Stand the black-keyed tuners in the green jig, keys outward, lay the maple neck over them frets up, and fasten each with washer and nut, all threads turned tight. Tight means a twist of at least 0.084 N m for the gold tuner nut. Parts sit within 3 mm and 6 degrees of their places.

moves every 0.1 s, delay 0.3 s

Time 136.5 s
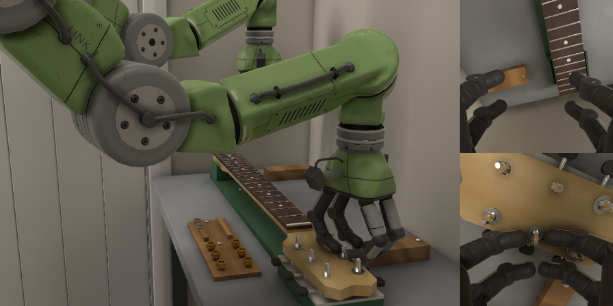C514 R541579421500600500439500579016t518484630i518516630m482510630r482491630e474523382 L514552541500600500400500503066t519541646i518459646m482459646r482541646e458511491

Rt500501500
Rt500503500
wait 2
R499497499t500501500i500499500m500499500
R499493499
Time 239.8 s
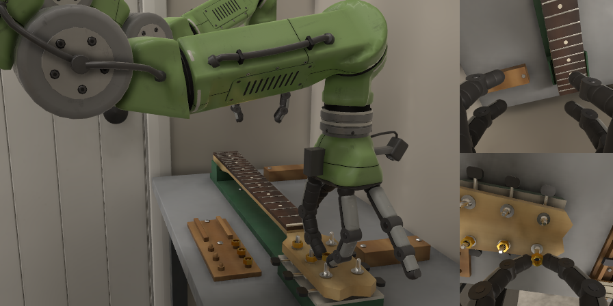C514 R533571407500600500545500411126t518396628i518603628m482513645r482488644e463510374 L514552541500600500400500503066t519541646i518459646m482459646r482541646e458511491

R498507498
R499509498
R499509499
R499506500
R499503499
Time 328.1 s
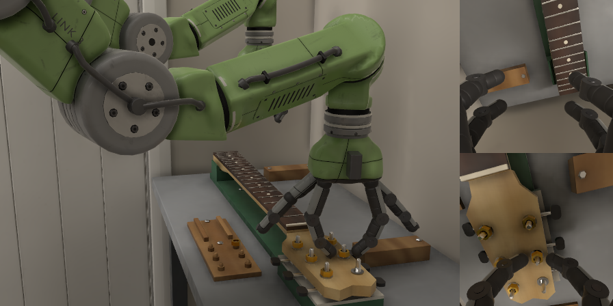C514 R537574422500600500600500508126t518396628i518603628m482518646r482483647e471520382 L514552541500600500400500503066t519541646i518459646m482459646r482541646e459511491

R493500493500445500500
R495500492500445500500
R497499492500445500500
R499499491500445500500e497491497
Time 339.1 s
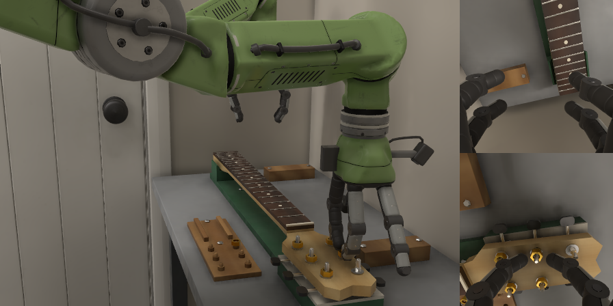C514 R541574419500600500522500403126t518396628i518603628m482518646r482482647e474502382 L514552541500600500400500503066t519541646i518459646m482459646r482541646e458511491

R499502499
hold
hold
Rm500492497
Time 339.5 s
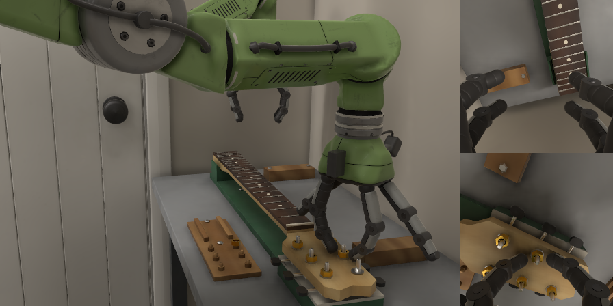C514 R540575421500600500567500426126t518396628i518603628m482518646r482482647e474501382 L514552541500600500400500503066t519541646i518459646m482459646r482541646e458511491

Rr500504500
Rm500492497r500508497
Rm500492497
hold
hold
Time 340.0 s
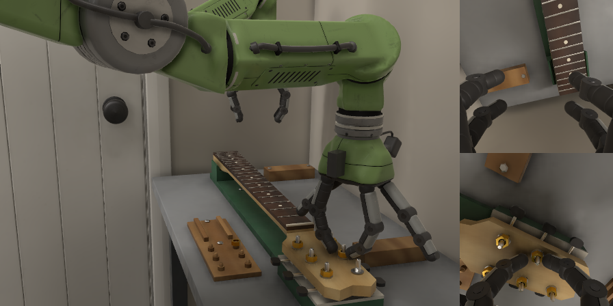C514 R540575421500600500567500426126t518396628i518603628m482513644r482483647e474501382 L514552541500600500400500503066t519541646i518459646m482459646r482541646e459511491

Rr500505498
Rr500506498
hold
Rr500506498
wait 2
R500500498501509500500
R501500497501519499500
R501499495500529499500
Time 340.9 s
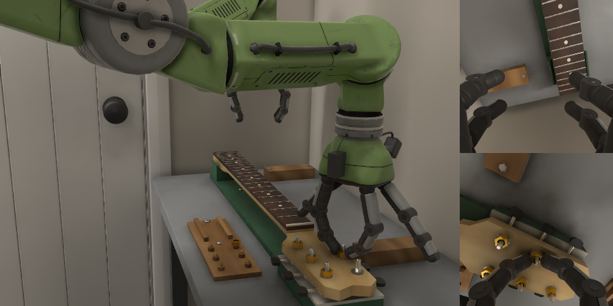C514 R540575421500600500567500426126t518396628i518603628m482512644r482487645e474501382 L514552541500600500400500503066t519541646i518459646m482459646r482541646e458511491

R501499494500539500500
R501500492500548500500
R500500491500554500500
R498500491500556500500
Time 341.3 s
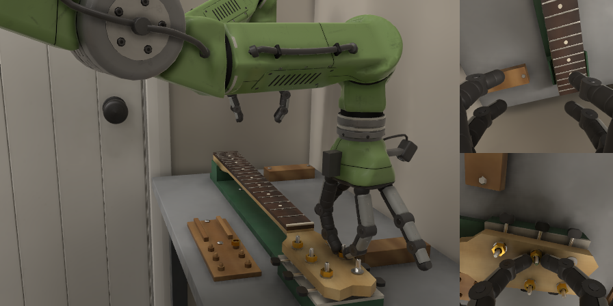C514 R541575419500600500538500408126t518396628i518603628m482512644r482487645e474503382 L514552541500600500400500503066t519541646i518459646m482459646r482541646e458511491

R496500492500557500500e496504497
R494500493500557500500
R493499493500556500500
R492500495500557500500
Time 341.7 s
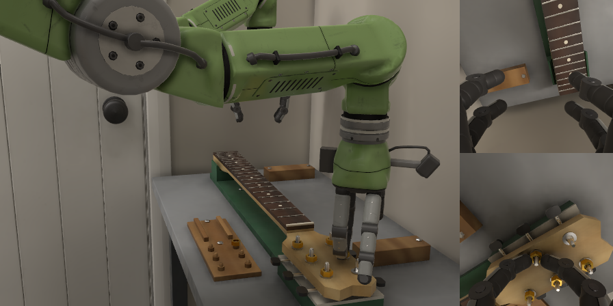C514 R541575416500600500458500409126t518396628i518603628m482512644r482487645e473506380 L514552541500600500400500503066t519541646i518459646m482459646r482541646e458511491

R492500497499557500500
R491500498500557500500
R491500500500557500500
R492500502500557501500
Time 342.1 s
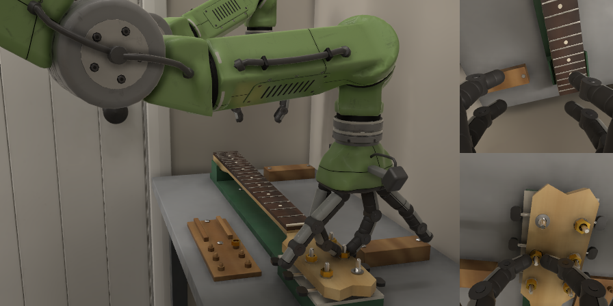C514 R538575414500600500404500473126t518396628i518603628m482511644r482487645e469508378 L514552541500600500400500503066t519541646i518459646m482459646r482541646e458511491

R493500503500556501500
R493500504500556500500
R494500506500557500500
R497500507500557500500e502503503
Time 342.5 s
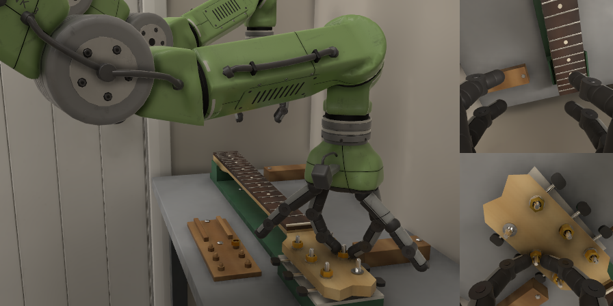C514 R534575414500600500418500557126t518396628i518603628m482511644r482487645e467512377 L514552541500600500400500503066t519541646i518459646m482459646r482541646e459511491

R498500507500557500500
R500500507500557500500
R501500506500553500500
R500500503501532500500
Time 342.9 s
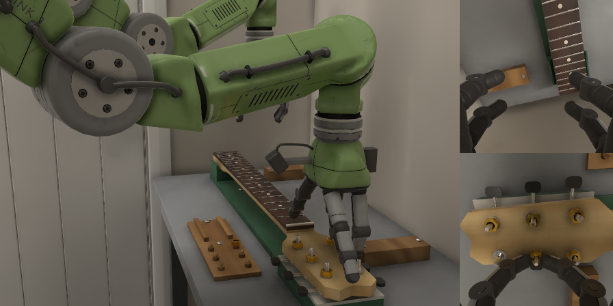C514 R533575418500600500490500599126t518396628i518603628m482511644r482487645e466515378 L514552541500600500400500503066t519541646i518459646m482459646r482541646e459511491

R500500500501511500500
hold
R499500499500500500500
hold
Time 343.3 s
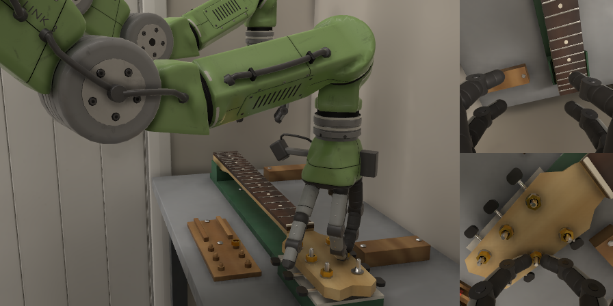C514 R533575420500600500549500587126t518396628i518603628m482511644r482487645e468517379 L514552541500600500400500503066t519541646i518459646m482459646r482541646e459511491

Rm500503499r500496499
hold
Rm500503499
R499499499m500503499r500495500
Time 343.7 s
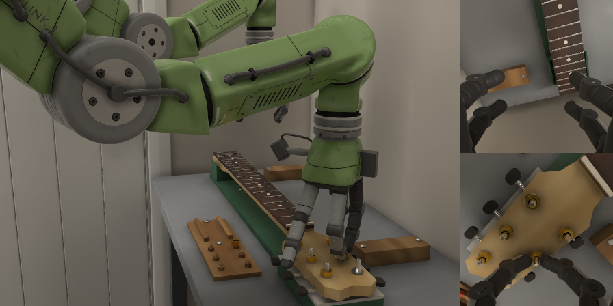C514 R533575420500600500549500587126t518396628i518603628m482511644r482487645e468517379 L514552541500600500400500503066t519541646i518459646m482459646r482541646e458511491

Rm500506501r500498501
Rm500503502
Rm500500501r500501501
Rm500498501r500501501
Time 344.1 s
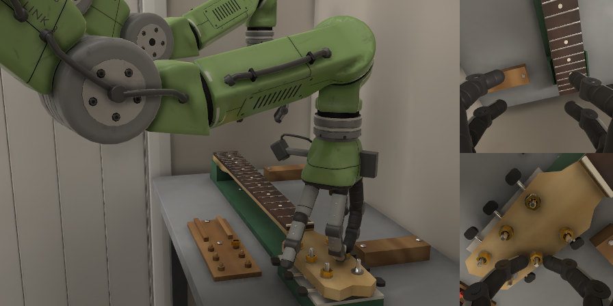C514 R533575420500600500549500587126t518397628i518603628m482515642r482482644e468517379 L514552541500600500400500503066t519541646i518459646m482459646r482541646e459511491

Rm500498501
Rr500500501
Rm500500501r500501501
Rm500501502r500502501
Rm500502502
Rr500502501
R499498499
R499494499r500500501
R497487501500497500500r500499500
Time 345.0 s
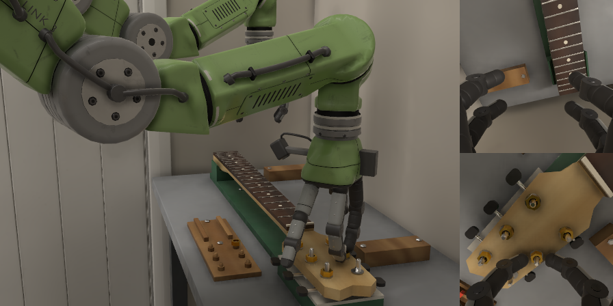C514 R533575420500600500549500587126t518396628i518603628m482518647r482483647e468517379 L514552541500600500400500503066t519541646i518459646m482459646r482541646e459511491

R491482505500493500500r500498499
R476482516500481500500
R461486526500468500500
R454493531500461501500
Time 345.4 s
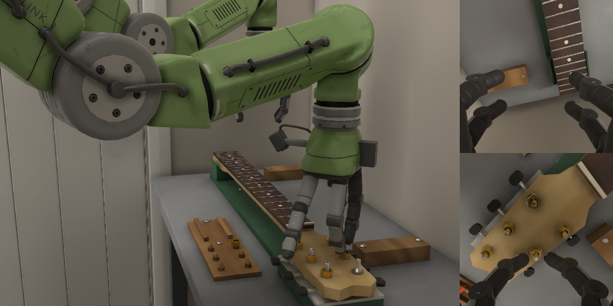C514 R532571421500600500547500588126t518396628i518603628m482518647r482483647e468516379 L515552541500600500400500503066t519541646i518459646m482459646r482541646e459511491

R454498533500459501500
R455502534500458501500e491495502
R458506533501460501500e493497504
R467518525501469501500e495504503
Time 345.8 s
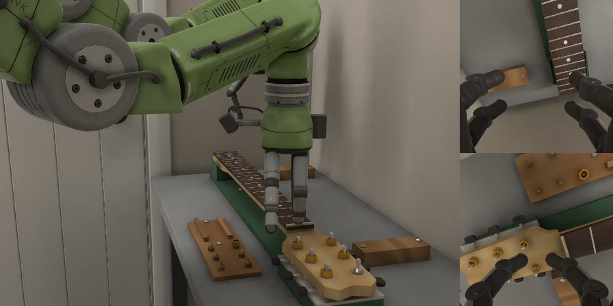C514 R516566432500600499499501600126t518396628i518603628m482518647r482482646e462514379 L514552541500600500400500503066t519541646i518459646m482459646r482541646e458511491

R478528516501480501500e497507503
R489526507501490501500
R497518502501497500500
R499510499
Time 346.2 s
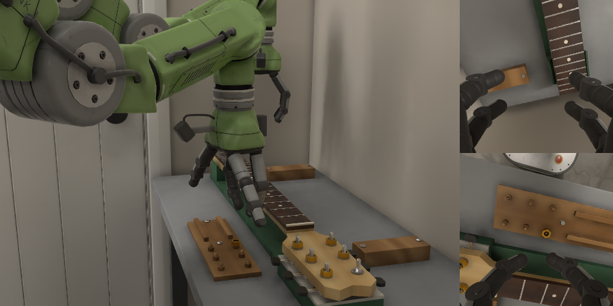C514 R500572445500600499449501586126t518396628i518603628m482518647r482482646e459513380 L514552541500600500400500503066t519541646i518459646m482459646r482541646e459511492

hold
hold
hold
R500505499
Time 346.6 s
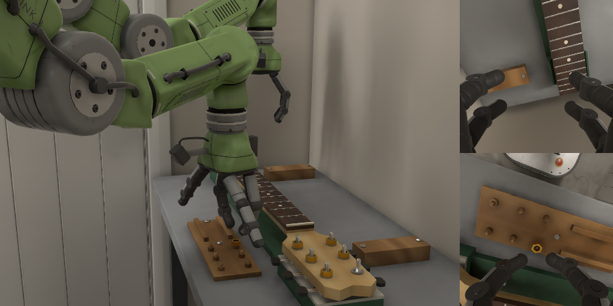C514 R498578447500600500444500583126t518396628i518603628m482518647r482482646e458516381 L514552541500600500400500503066t519541646i518459646m482459646r482541646e459511491

R500510500
R500512499
R499512499
R499509499
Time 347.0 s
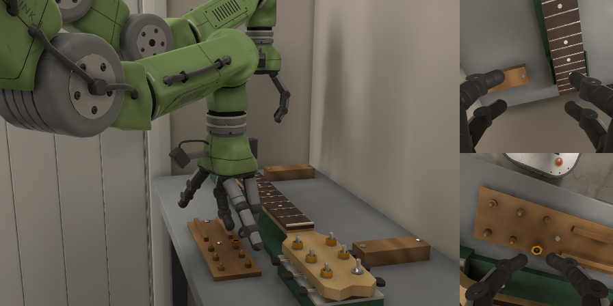C514 R498580447500600500444500583126t518396628i518603628m482518647r482482646e458516380 L514552541500600500400500503066t519541646i518459646m482459646r482541646e459511492

R499505499
hold
hold
hold
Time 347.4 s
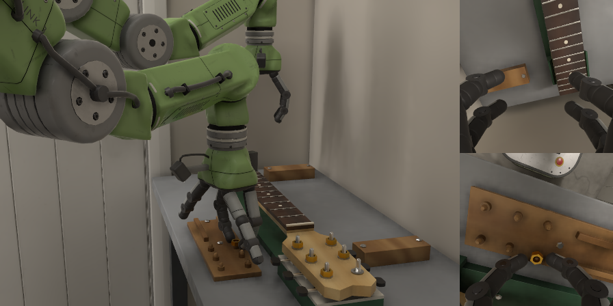C514 R498585447500600500444500583126t518396628i518603628m482518647r482482646e458518381 L514552541500600500400500503066t519541646i518459646m482459646r482541646e459511492

Rm500492497r500508497
hold
Rm500492497r500508497
Rm500492497r500508497
hold
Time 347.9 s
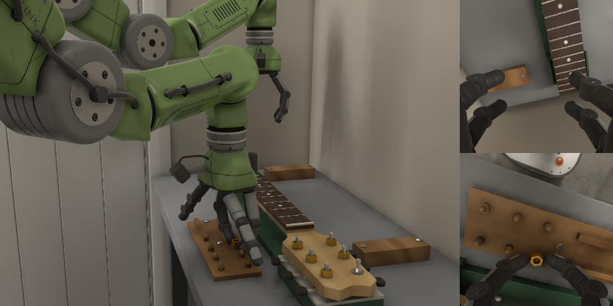C514 R498585447500600500444500583126t518396628i518603628m482517646r482483646e458518381 L514552541500600500400500503066t519541646i518459646m482459646r482541646e459511492

hold
hold
hold
hold
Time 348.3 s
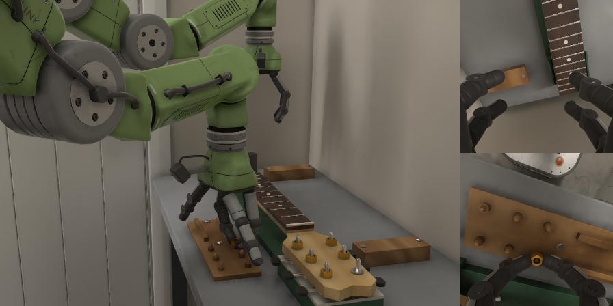C514 R498585447500600500444500583126t518396628i518603628m482513645r482487644e458518381 L514552541500600500400500503066t519541646i518459646m482459646r482541646e459511492

R500498499
R500495499
R499493499
R499490499
R499483499
R501476497500498500500
R507468490500486500500
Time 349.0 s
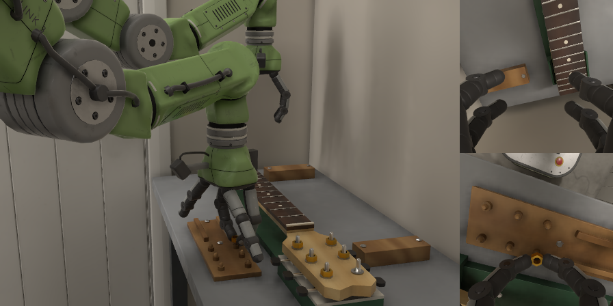C514 R498583447500600500444500583126t518396628i518603628m482513645r482487644e458517380 L514552541500600500400500503066t519541646i518459646m482459646r482541646e459511492

R514464482500472500500
R522474475500458500500
R528488470499449500500
R530496470499446500500
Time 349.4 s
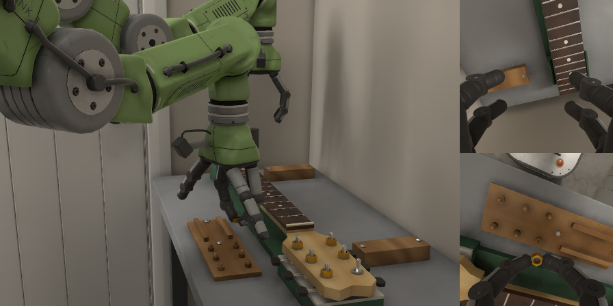C514 R499575446500600500441500581126t518396628i518603628m482513645r482487644e458514380 L514552541500600500400500503066t519541646i518459646m482459646r482541646e459511492

R531498471499446500500e505486498
R531499473500446499500
R530500475500445499500
R529500476500445499500
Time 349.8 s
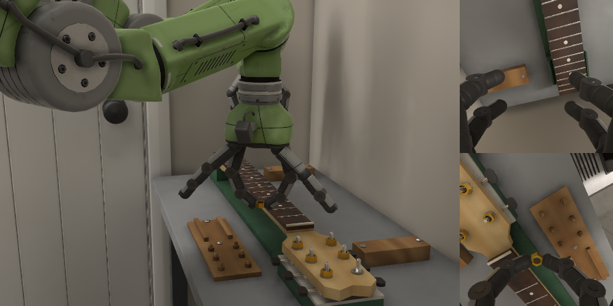C514 R509566435500600500404500527126t518396628i518603628m482513645r482487644e459509377 L514552541500600500400500503066t519541646i518459646m482459646r482541646e459511492

R529499477500445499500
R528500479500446499500e514497503
R526500480500446499500
R523501481500447499500
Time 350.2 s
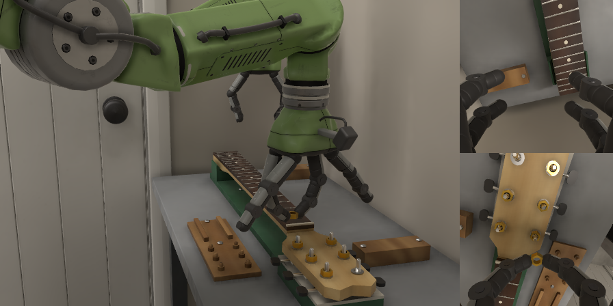C514 R525566423499600500421500439126t518396628i518603628m482513645r482487644e462504377 L514552541500600500400500503066t519541646i518459646m482459646r482541646e459511491

R521502483500450499500e513499501
R517504485500458499500
R512506488500467499500
R506508492500479499500
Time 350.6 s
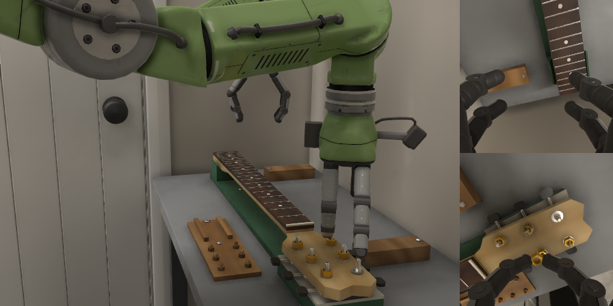C514 R537566414499600500491500400126t518396628i518603628m482513645r482487644e468502378 L514552541500600500400500503066t519541646i518459646m482459646r482541646e459511491

R502509495500489500500
R500506498500495500500
hold
hold
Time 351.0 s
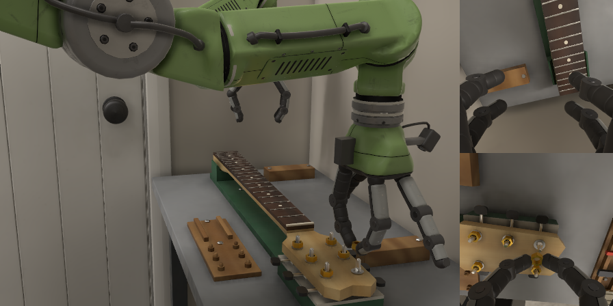C514 R543569409500600500540500409126t518396628i518603628m482513645r482487644e472502378 L514552541500600500400500503066t519541646i518459646m482459646r482541646e459511491

hold
R499503499
R498507499
R498509499
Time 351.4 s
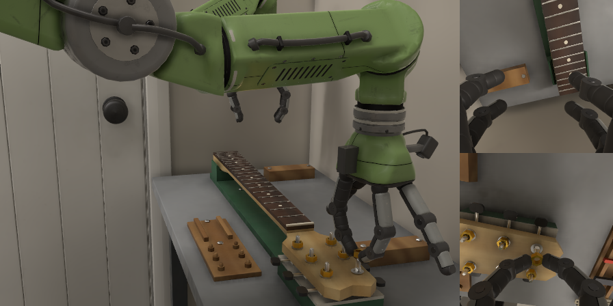C514 R543571409500600500545500411126t518396628i518603628m482513645r482487644e472502378 L514552541500600500400500503066t519541646i518459646m482459646r482541646e459511492

R499508499
R499506499
R499504499500501500500
R499501499500503500500
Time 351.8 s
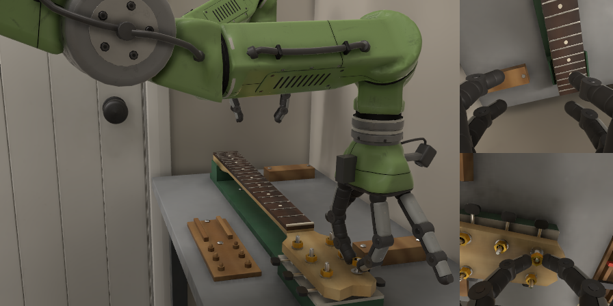C514 R543574409500600500544500410126t518396628i518603628m482513645r482487644e472503378 L514552541500600500400500503066t519541646i518459646m482459646r482541646e459511492

R499501498500506500500m500495498
R500501497500513500500
R500501496500521500500
R499501494500532500500
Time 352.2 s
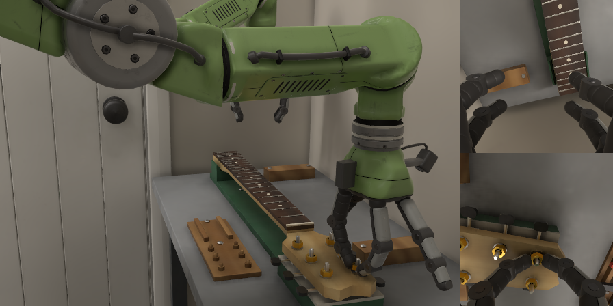C514 R543575409500600500541500409126t518396628i518603628m482512644r482487644e472504378 L514552541500600500400500503066t519541646i518459646m482459646r482541646e459511492

R499501493500543500500
R498501492500551500500m500496499
R496501491500555500500
R494501492500558500500
